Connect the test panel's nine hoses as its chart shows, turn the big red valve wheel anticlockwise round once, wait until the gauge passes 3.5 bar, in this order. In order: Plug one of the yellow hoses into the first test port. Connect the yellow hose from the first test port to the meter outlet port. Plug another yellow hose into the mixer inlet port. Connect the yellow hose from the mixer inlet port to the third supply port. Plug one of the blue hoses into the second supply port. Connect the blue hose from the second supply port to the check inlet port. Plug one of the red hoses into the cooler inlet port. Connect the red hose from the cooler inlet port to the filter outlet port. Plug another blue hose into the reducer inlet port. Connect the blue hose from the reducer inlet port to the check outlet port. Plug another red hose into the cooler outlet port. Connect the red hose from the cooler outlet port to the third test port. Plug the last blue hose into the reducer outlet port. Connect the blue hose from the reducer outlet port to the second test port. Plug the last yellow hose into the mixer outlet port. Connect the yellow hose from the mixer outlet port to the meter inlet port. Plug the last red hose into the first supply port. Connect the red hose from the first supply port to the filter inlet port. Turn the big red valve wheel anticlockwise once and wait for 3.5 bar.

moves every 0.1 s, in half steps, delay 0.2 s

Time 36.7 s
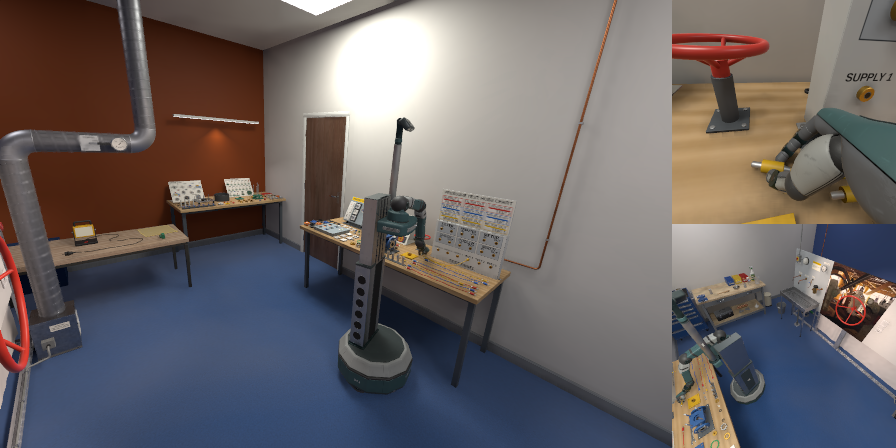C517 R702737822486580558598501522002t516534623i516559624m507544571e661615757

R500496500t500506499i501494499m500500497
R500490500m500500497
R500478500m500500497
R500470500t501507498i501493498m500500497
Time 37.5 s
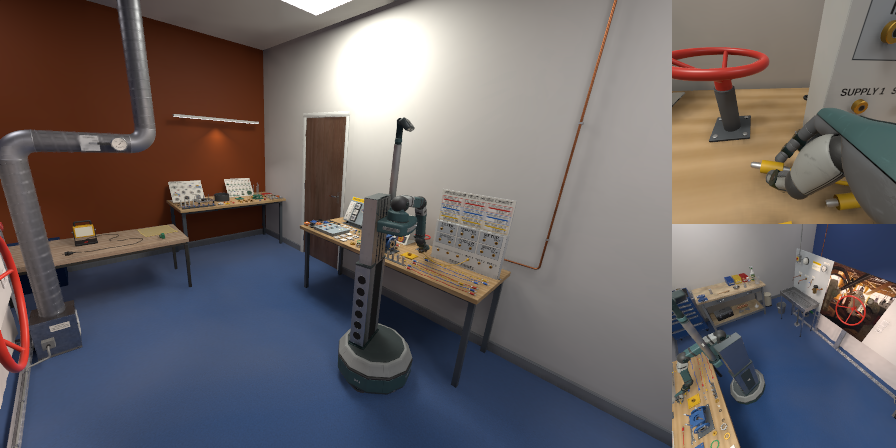C517 R702731822486580558598501522003t516534624i516560625m507544563e662608758

hold
R500500500
hold
R500498497
R505494489500504503500
R512490476500508506500
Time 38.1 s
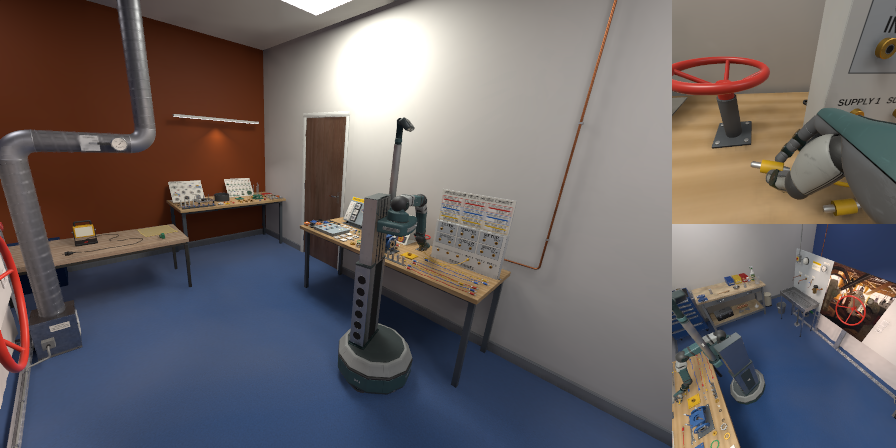C517 R702728822486580558598501522004t516534624i516560625m507545563e662605758

R520484459499512507500
R524478443499516510500
R534470427500522511500
R541466414500526514500t501509498i501491497
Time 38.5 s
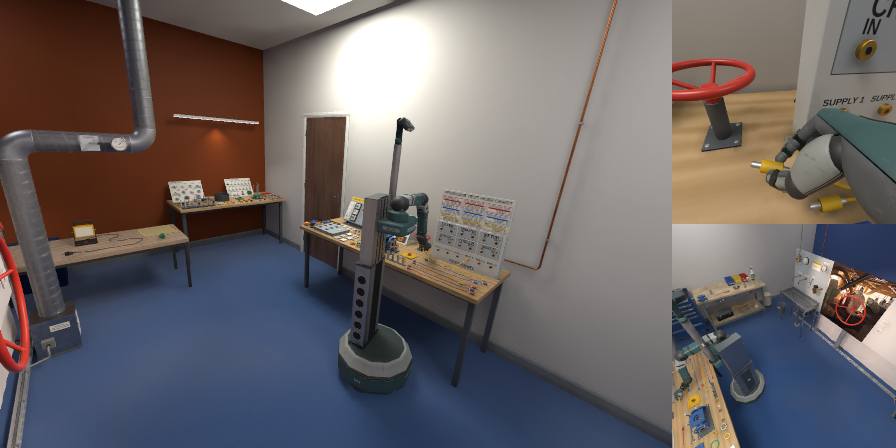C517 R705725816487580559599506515004t516534624i516560625m507545563e666599755

R542464407499528516500t501511497i502489496
R544462406499530516500t501513496i502487496
R545462404500530514500t501515495i502486495
R546462403502532516500t501517494i502484494
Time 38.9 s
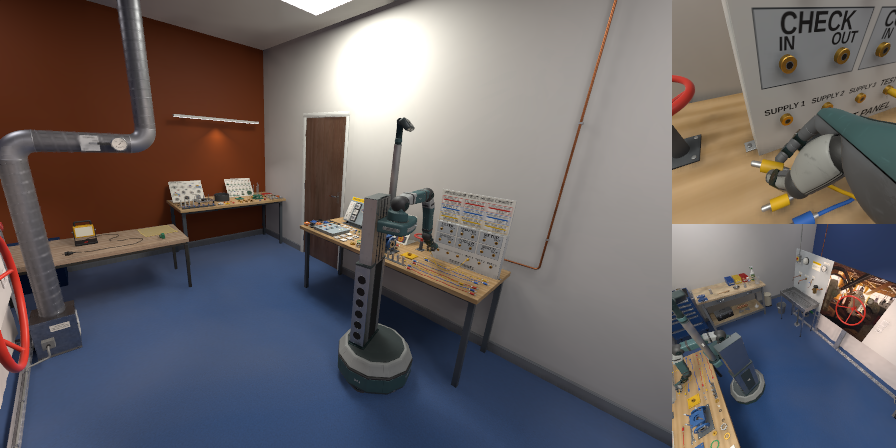C517 R714717797490578561599516495003t516534624i516559625m507545563e673587746

R545462404502532516500i502483494
R545462404502532516500t501518494
R546462403502532516500
R546462403502534516500
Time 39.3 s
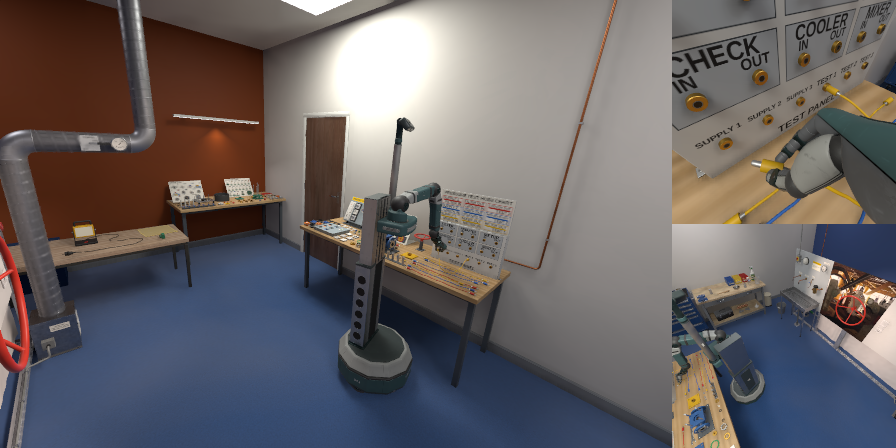C517 R723710779496577564593526475002t516534624i516559625m507545563e677579737

R546460403503534514500
R546462403502532513500
R546462403502532513500
R549460403503534514500
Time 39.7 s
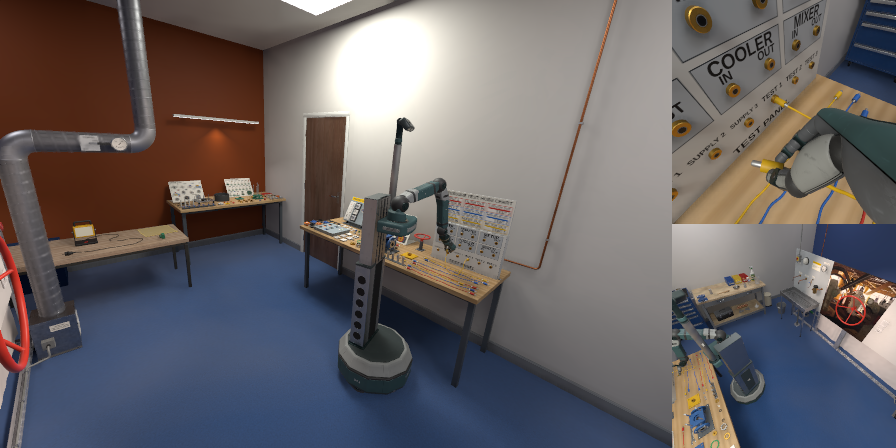C517 R733702759504576565580537453002t516535624i516559625m507545563e681569725

R556456410503530511500
R564454420502526507500
R574452429501520504500
R580450441500516503500t501514495i503485494
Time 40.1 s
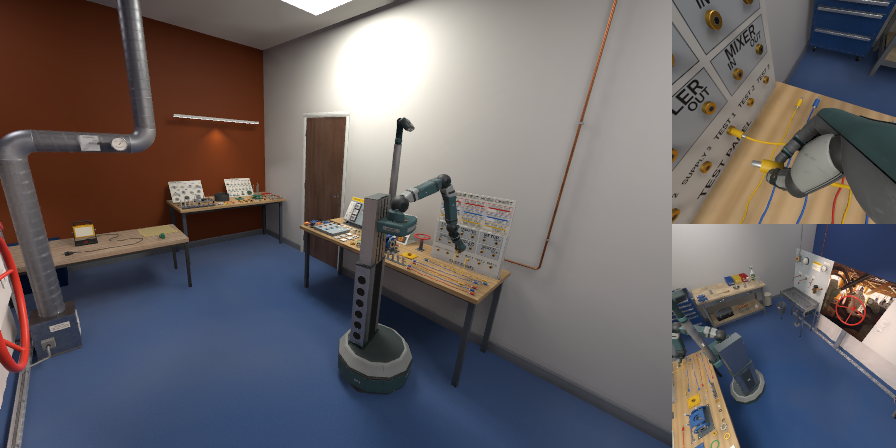C517 R744693739512575565563545437002t516535624i516559625m507545563e682562712

R584448445500512500500t501512496i502487495
R584448448500512500500t501510497i502489496
R585448449500510500500t500509497i501491497m500501499
R585450452500510500500t501511496i502489496
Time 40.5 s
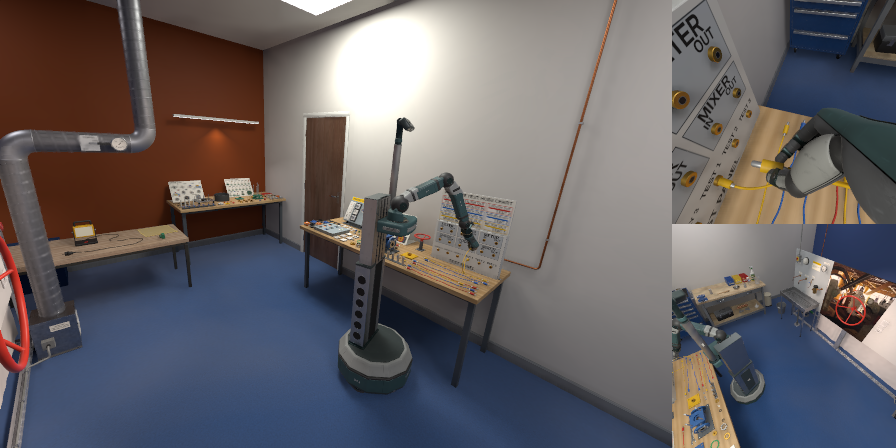C517 R761682727519575564553546429002t516535624i516559625m507545563e682559704

R583454458500508500500t501513495i502487495
R579462468499506499500t501515495i503485494
R568482488t501517494i503483493
R554498508500500497500t501518494
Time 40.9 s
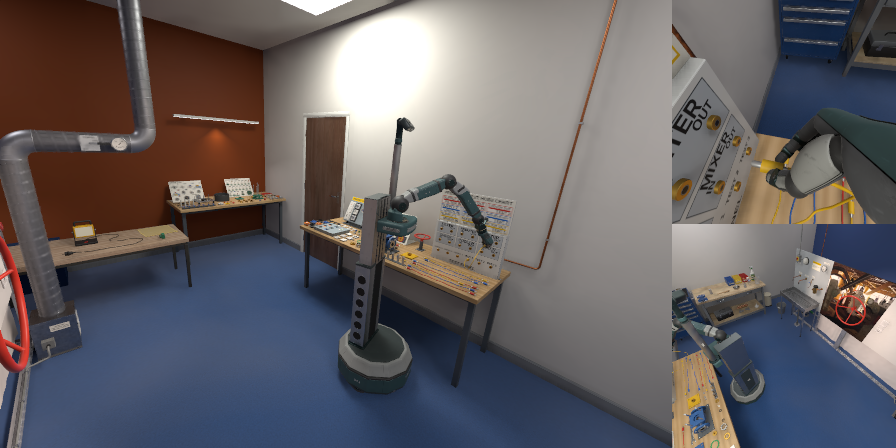C517 R780671717523575562548547426003t516534624i516559625m507546562e685562699

R536506515
R520508514500498500500
Rt501515495i502486495
R501502501t500509497i501491497
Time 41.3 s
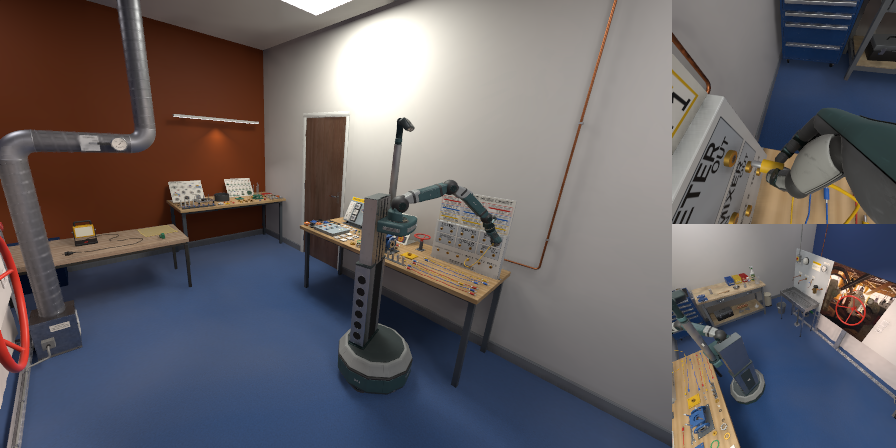C517 R792670717524575562548547425003t516535624i516559625m507546562e689572699

Rt500507498i501493498
hold
hold
R503498503500498497500
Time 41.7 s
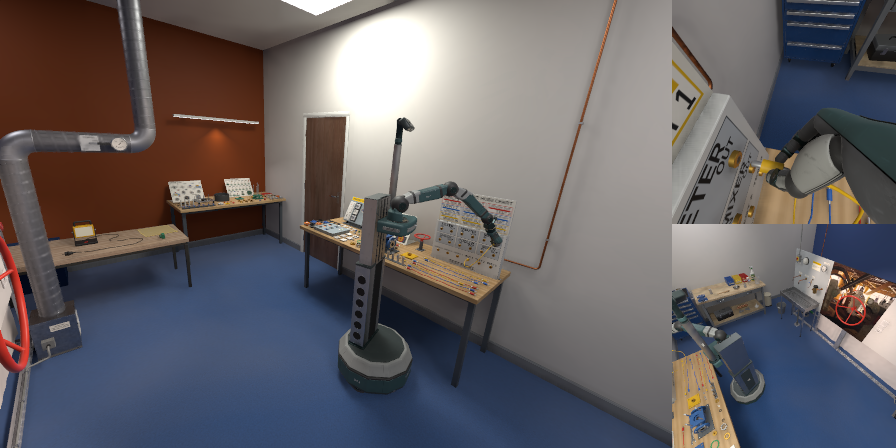C517 R793670718523575562548546426004t516534624i516559625m507546562e689572699

R507498504499496496500
R510500507499496496500
R509500508499496496500
R507500507
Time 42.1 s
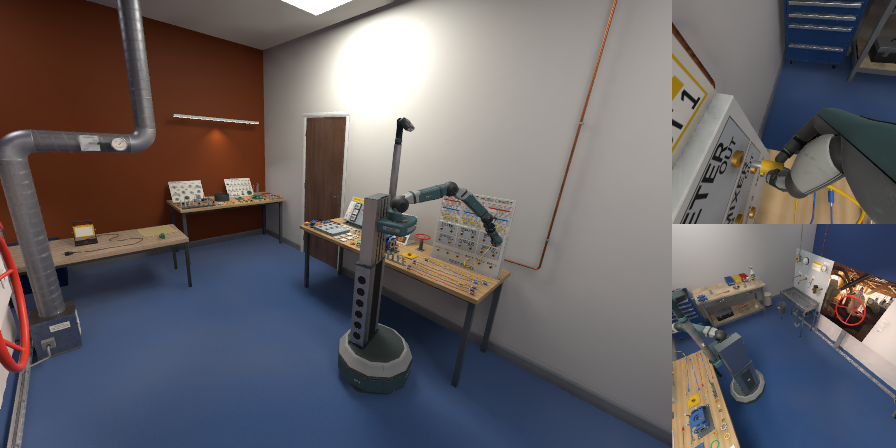C517 R794670719524575562550545426004t516534624i516559625m507546562e689573699

R509500506500500500500
R509500506
R507500507
R507498507500500500500
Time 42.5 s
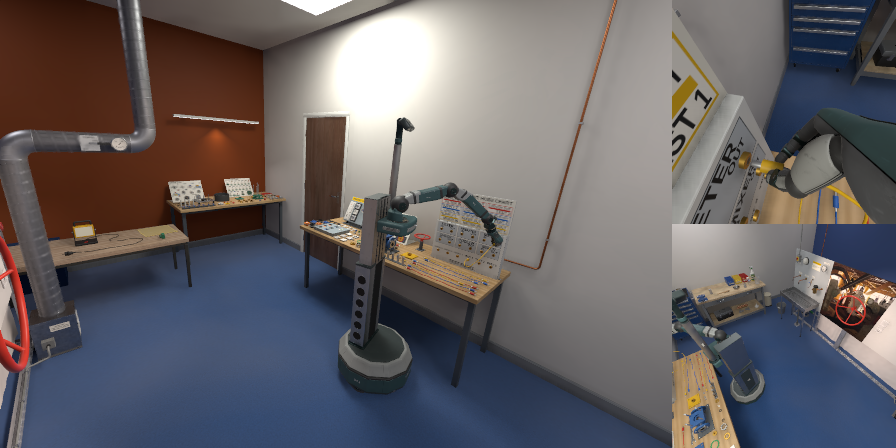C517 R796670720524575562552544427004t516534624i516559625m507546562e690575700

R506500506
R504500504
R503500503500500500500t501508498
Rt502510497i502490497
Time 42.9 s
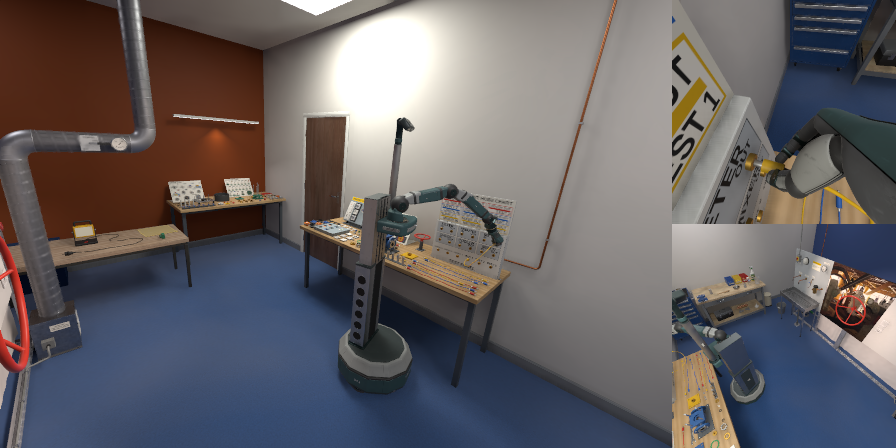C517 R797670722523575562552545427004t515534624i516560625m507546562e690577700

Rt503511497i502489497
R499500501t501505498i501495498
R499500499t499495502i499505502m500498506
Rt499498502i499502502m499498512
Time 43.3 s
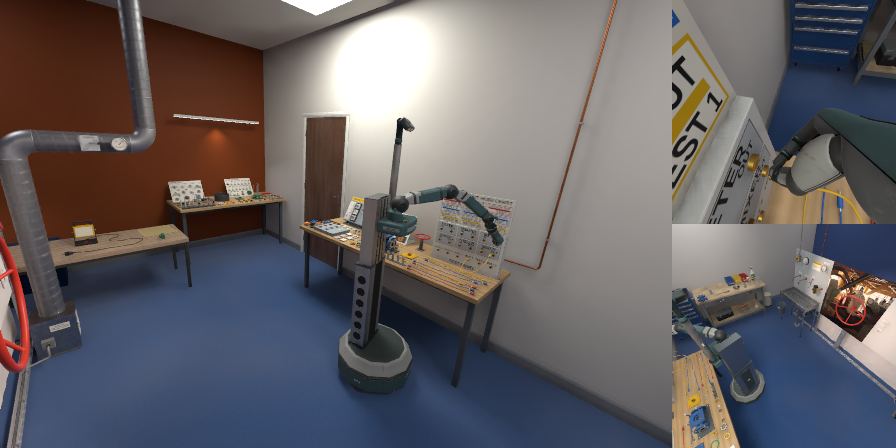C517 R798670722523575562552545427000t516541622i517552623m507546562e690577701

Ri499502502
Rt500502501i500498501
Rt500504500i500496500
Rt500504500i501495500
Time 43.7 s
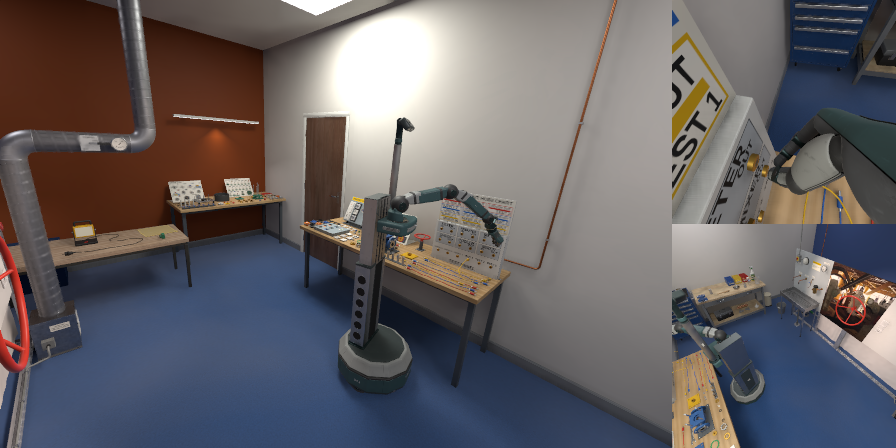C517 R798670722523575562552545427000t515538624i516555625m506543572e690577701

Rt500505498i501494498
Rt501513496i502486495m500500497
Rt501511496i502488496
Rt501504499i501496499m501500497
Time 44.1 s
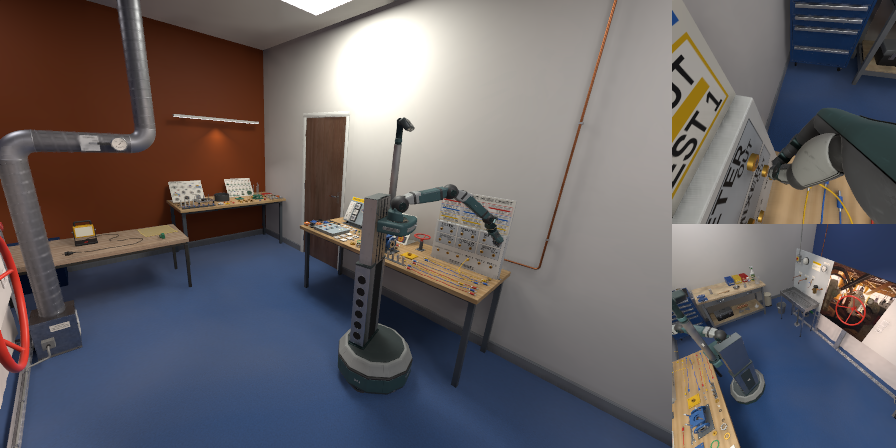C517 R798670722523575562552545427000t515541624i517553626m506544574e690577701

Ri501497499m501500497
R497498497t501503499
R488496489500502500500t500499499i500503500m500500499
R476492479t500491500i498514502m500500503
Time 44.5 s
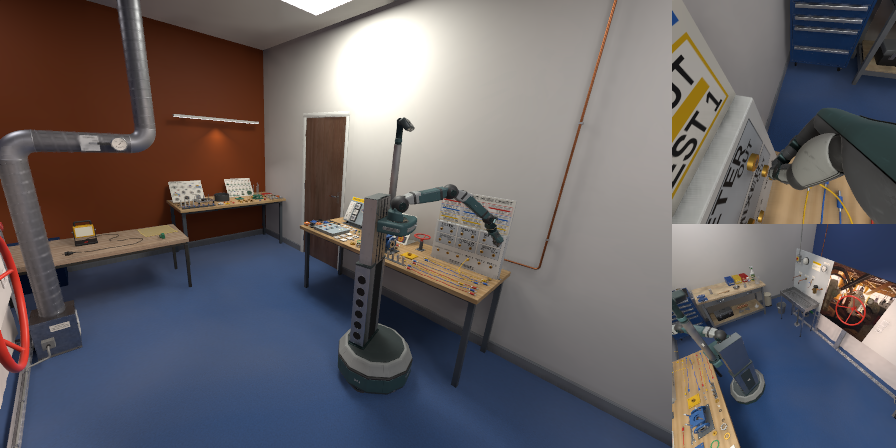C517 R798670722523575562552545427000t515540625i517551625m506544570e690577701

R458484471500504500500t500487499i498520501m499500505
R443480476500502500500t500488500i498519501
R428476505496492499500i499509498
R419474541493482499500t500497500m500500501
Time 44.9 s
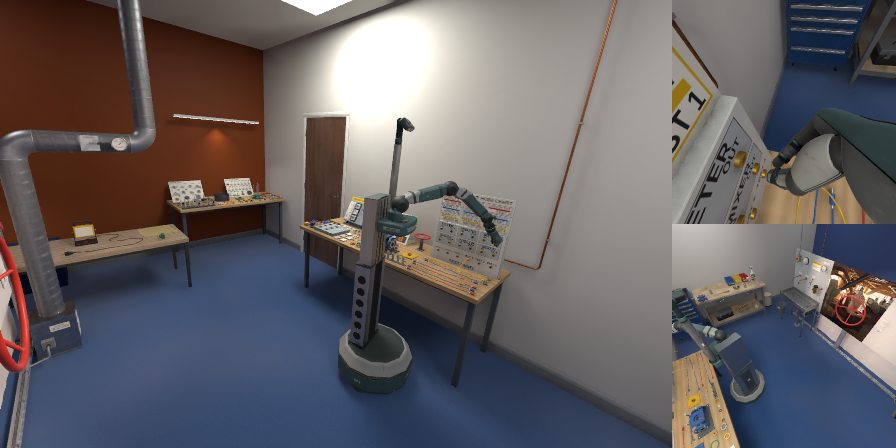C517 R792669718525575562550545426003t515533624i516559627m506544572e688570699

R419476569493476499500i500499499
R425478583493472496500
R427478588493470496500
R425478589494470497500
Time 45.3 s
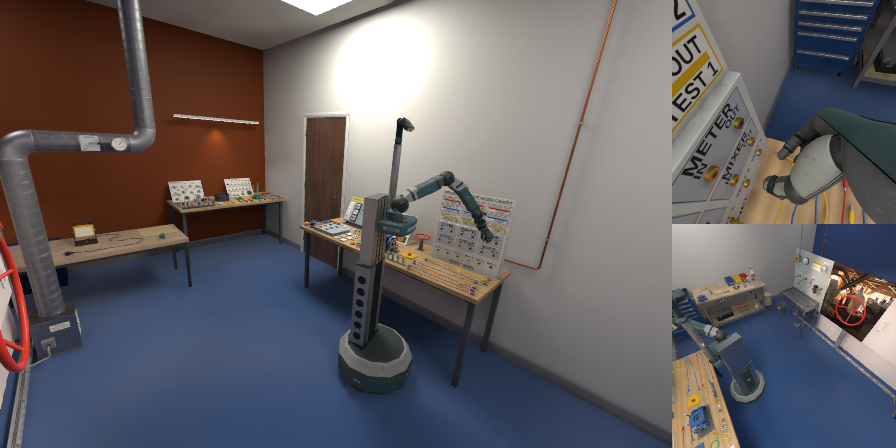C517 R775663724519576562559541430015t515526624i515568626m506544574e680555701

R425476589494470497500t500501500
R424478588493468496500
R418478585493468496500
R414476578493468496500
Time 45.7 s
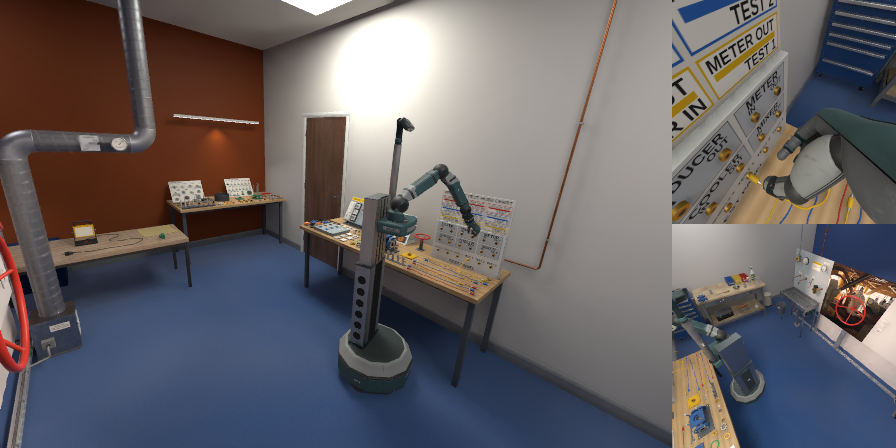C517 R757658745507579560576535445014t515526624i516567626m506544574e669543710

R408474569494468494500
R402474564494468494500
R399474561494468494500
R399474558494468494500
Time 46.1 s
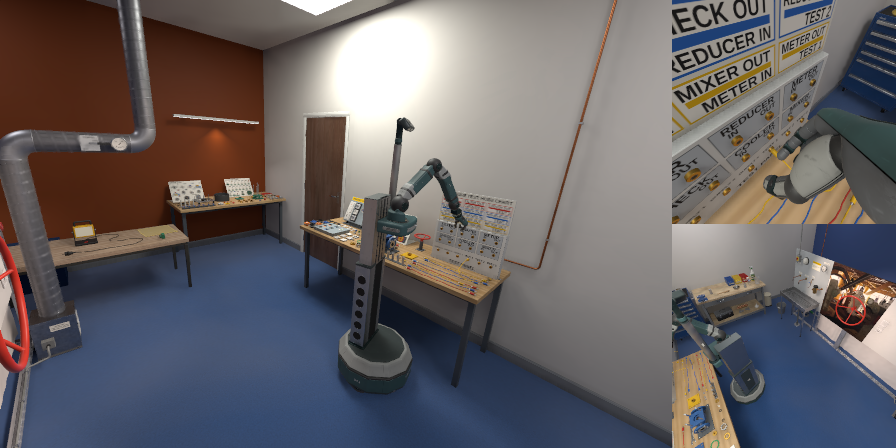C517 R740654758498582557588529461014t515527624i516567626m506544574e661537714

R402476555494468494500
R409478551494468494500
R423482545496472496500
R436486538497478497500
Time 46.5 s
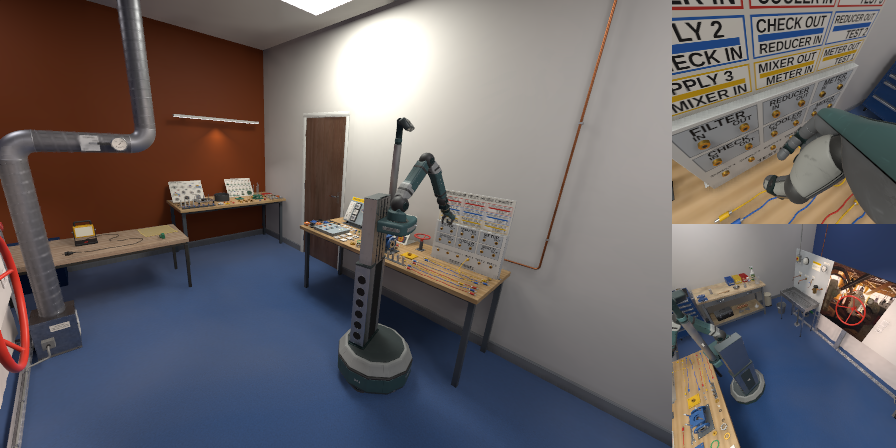C517 R718648769489585551596523482014t515527624i516567626m506544574e649529716

R454488528499484499500
R469492520499490499500
R483498512
R493498504500498500500
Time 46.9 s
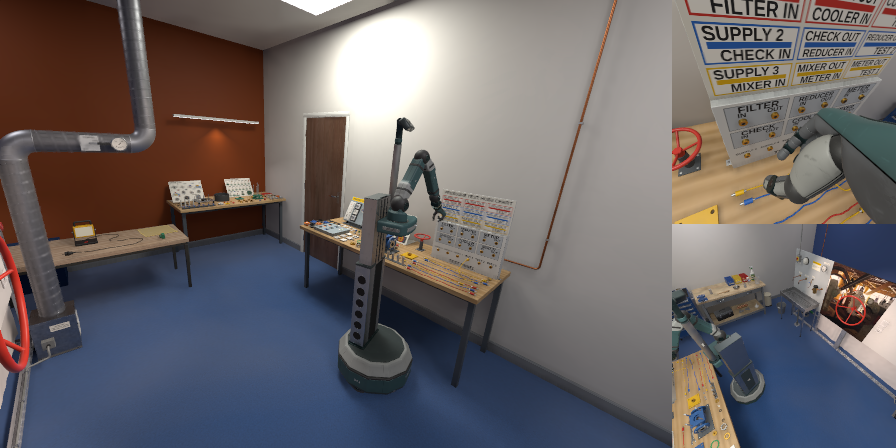C517 R705645776484587546598519498014t515527624i516567626m506544574e641526716

hold
hold
hold
hold
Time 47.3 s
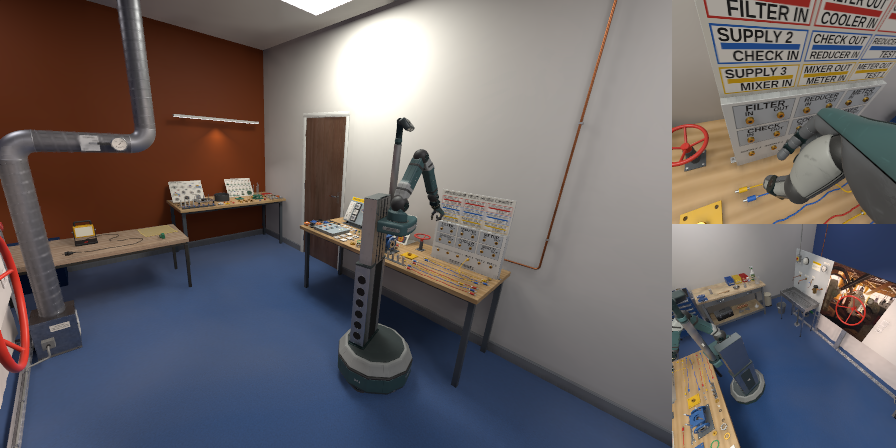C517 R702644777483587546598519500014t515527624i516567626m506544574e640525716

B502500497
R500500500 B508500490
B515500479
B523499470
R504500496 B530499461
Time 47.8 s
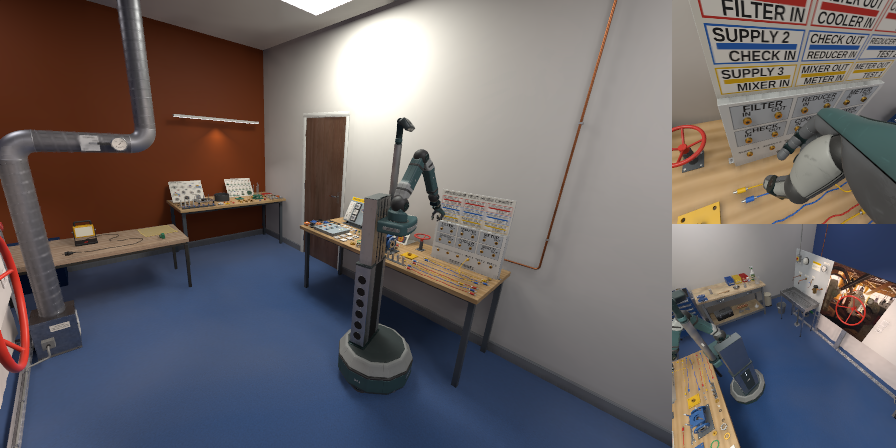C517 R704644775484588546598518499014t515527624i516567626m506544574e642525715

B536499454
B541498445
B545498435
R501500496 B549497430
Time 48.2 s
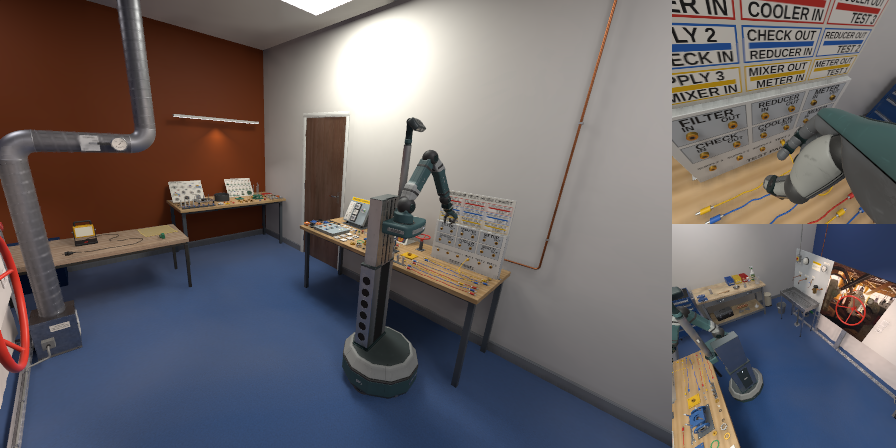C517 R727644750491588548597518484014t515527624i516567626m506544574e657525696

B552497426
B554496423
R500500497 B555496421
B554496424
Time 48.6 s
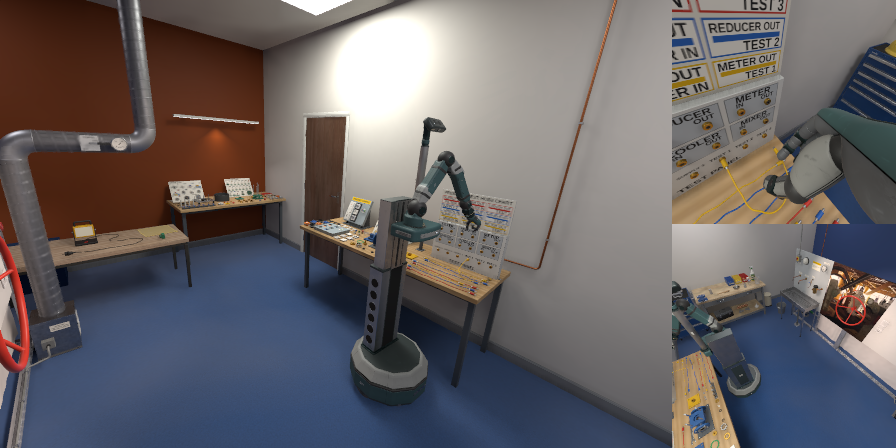C517 R749645712500587548592519466014t515527624i516567626m506544574e669525676

B552496426
B550496429
R497498500 B546497435
B541497442
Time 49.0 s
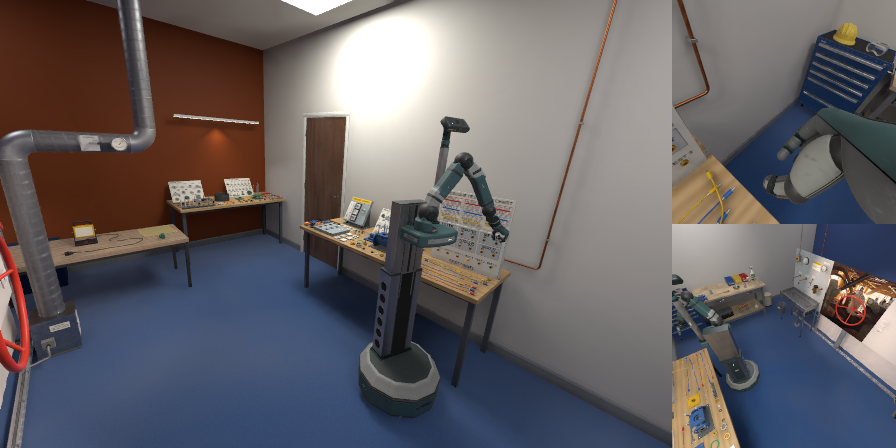C517 R767645660511587547582519445014t515527624i516567626m506544574e681525645

B536498449
R497500503 B530498459
B523499468
B516499479
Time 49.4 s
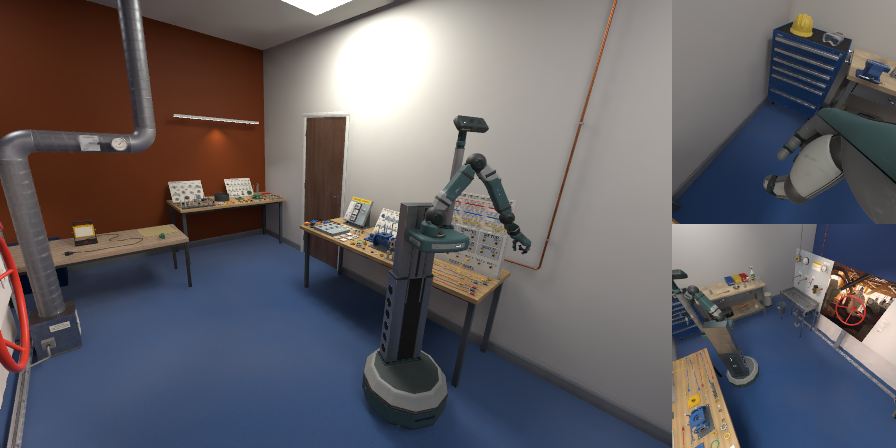C517 R771645618520587544570519431014t515527624i516567626m506544574e684525619

R499498504 B508499489
R500498506 B503499498
B504499505
B509499512
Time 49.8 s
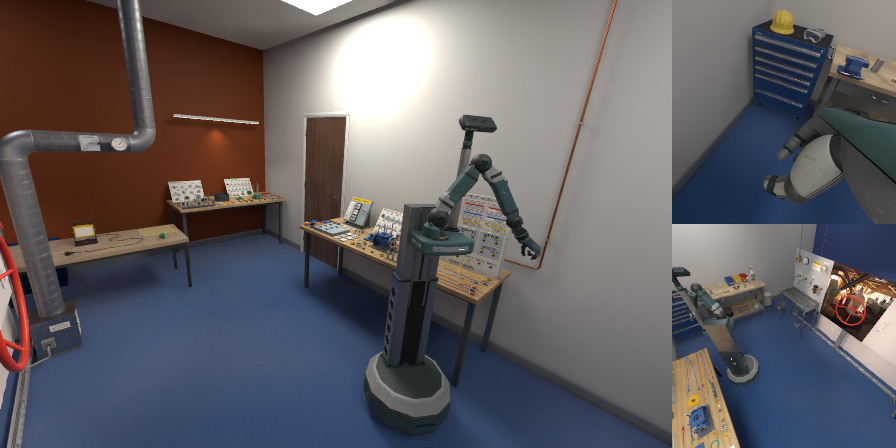C517 R771645602523587543565519427014t515527624i516567626m506544574e684525608

B515500522
B520500532
B524500540
B529501549
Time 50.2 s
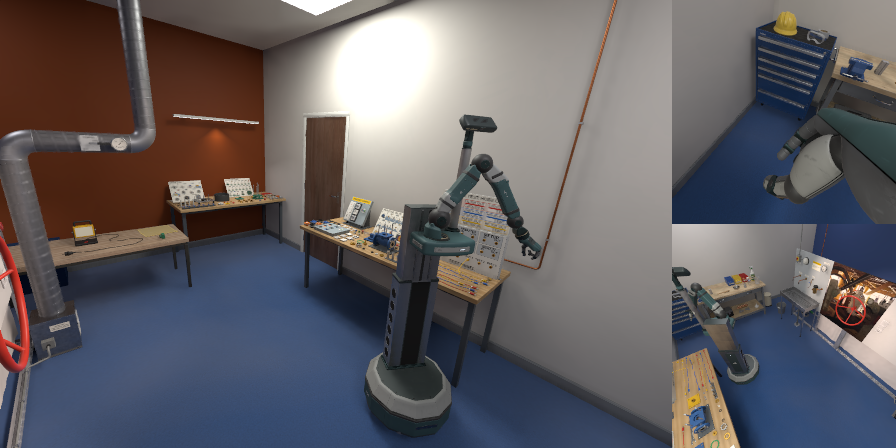C517 R773644603522587543568519429014t515527624i516567626m506544574e685525606

R500500500 B534502558
B538502564
B541503568
R501500501 B545503574
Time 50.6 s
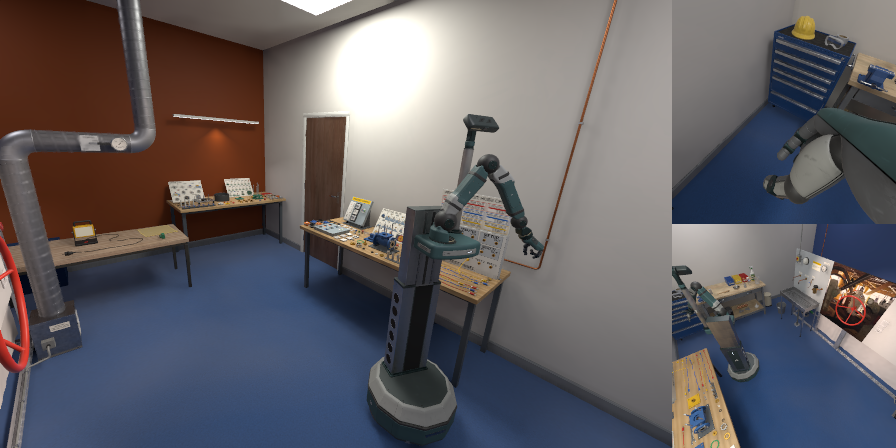C517 R777644607516587546576519438014t515527624i516567626m506544574e690525599

R500500503 B548504577
B550505580
B553505583
B554505582
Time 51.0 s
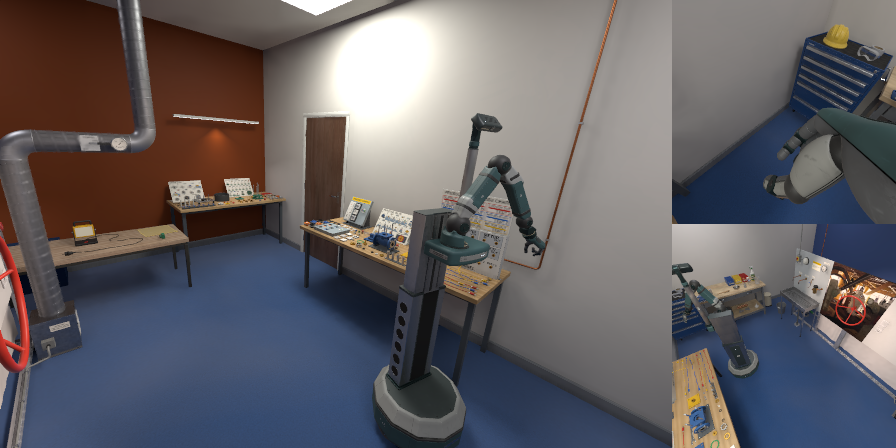C517 R784644617507587548587519454014t515527624i516567626m506544574e700525591

B555506583
B555506584
B556506582
B555505579
